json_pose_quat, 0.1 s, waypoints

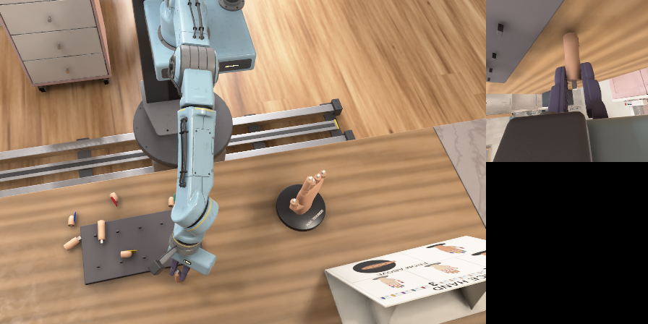R 829 -154 59, 36 -30 -89, 64 77 0, 16. Base. Camera 1141 -174 1129, -46 20 -87, 23 97 10
{"arm": {"position": [0.829, -0.154, 0.059], "rotation": [0.224, 0.327, 0.914, -0.082], "gripper": 0.016}, "base": [0.000, 0.000, 0.000]}

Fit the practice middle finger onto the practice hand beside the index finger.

{"arm": {"position": [0.821, -0.143, 0.084], "rotation": [0.221, 0.326, 0.916, -0.078], "gripper": 0.000}, "base": [0.000, -0.001, 0.000]}
